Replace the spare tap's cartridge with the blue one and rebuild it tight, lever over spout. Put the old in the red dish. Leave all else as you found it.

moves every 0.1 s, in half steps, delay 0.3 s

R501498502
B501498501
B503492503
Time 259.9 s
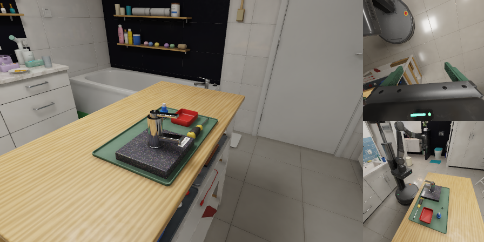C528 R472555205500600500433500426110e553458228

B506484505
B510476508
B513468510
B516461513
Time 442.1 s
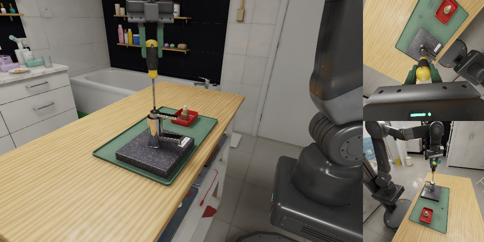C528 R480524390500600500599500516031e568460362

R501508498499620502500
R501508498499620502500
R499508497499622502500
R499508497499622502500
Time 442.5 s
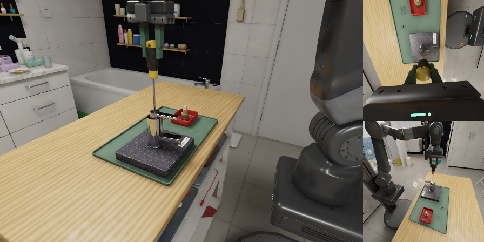C528 R481524390500600500585500447031e568460362

R498508499499620502500
R498508499499620502500
R498508499499620502500
R498508499499622502500
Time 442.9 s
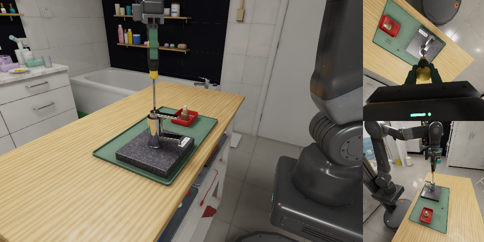C528 R481524390500600501501501400031e569460362

R498508499499622502500
R498508499499620502500
R498508499499620502500
R497508501499622502500
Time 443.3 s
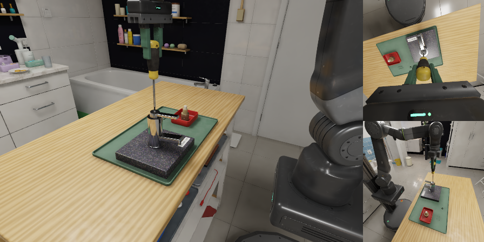C528 R481524390500600500423500436031e568460362

R497508501500622500500
R497508501500620500500
R500508500502620501500
R500508500501620503500
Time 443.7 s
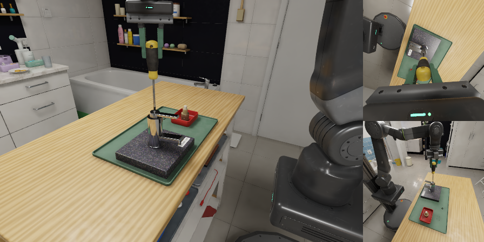C528 R480524390500600500400500509031e568460362

R499508502499620502500
R499508502500614500500
R500508500500572500500
R500508500500528500500
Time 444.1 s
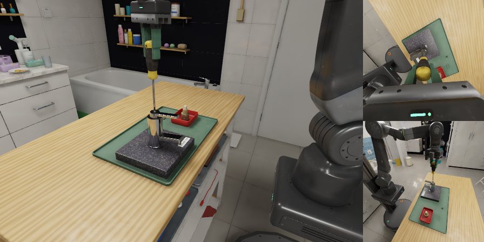C528 R480524390500600500444500583031e568460362

hold
hold
R503500499
R503490499499492502500
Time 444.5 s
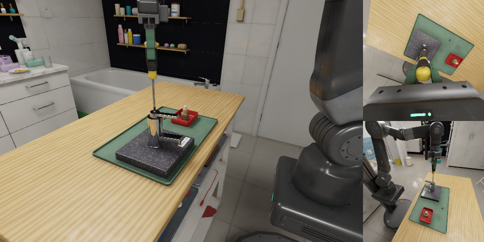C528 R480524390500600500494500600031e568460362

R503488499499454502500
R503492499500414500500
R503496499502394501500
R504498498500390500500
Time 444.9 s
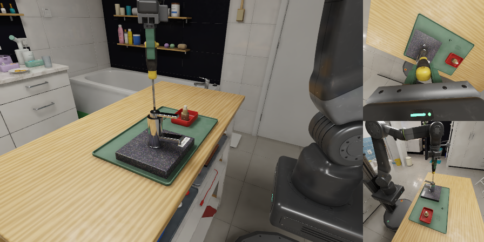C528 R480524390500600500492500600031e568460362

R506498499500390500500
R503498499500390500500
R503498499500388500500
R503498499500388500500
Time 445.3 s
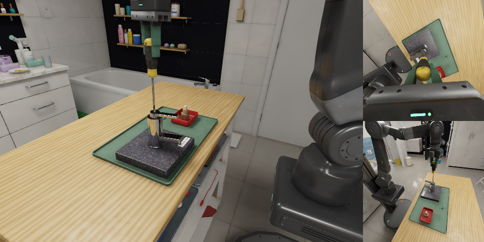C528 R480523390500600500428500570031e568460362

R504498500500390500500
R504498500500390500500
R504498500500390500500
R503498499500390500500
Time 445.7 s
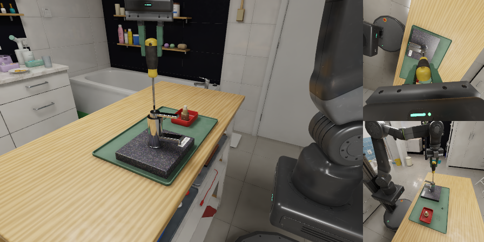C528 R480523390500600500400500494031e568460362

R503498499500390500500
R503498502500388500500
R503500502500388500500
R502504501500398500500
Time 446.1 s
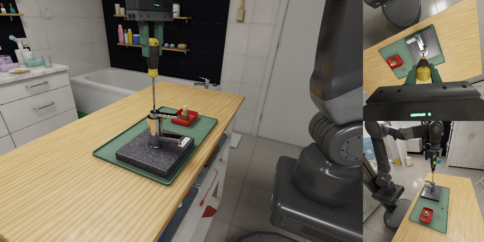C528 R481523390500600500437500423031e569460362

R503510499500436500500
R503514499500484500500
R503510499499542502500
R501510498499586502500
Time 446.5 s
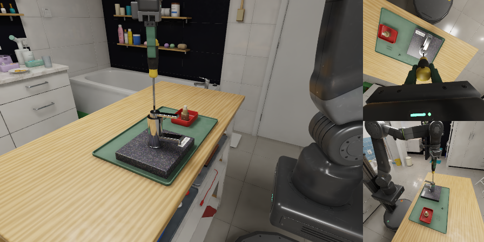C528 R481524390500600500512500401031e568460362

R501508498500606500500
R498508499500612500500
R500508500500612500500
R500508500500612500500
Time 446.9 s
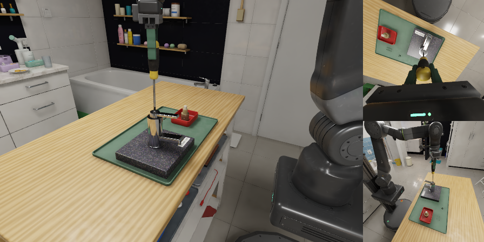C528 R481524390500600500491500400031e569460362

R500508500500612500500
R500508500500612500500
R500508500500612500500
R500508500500612500500
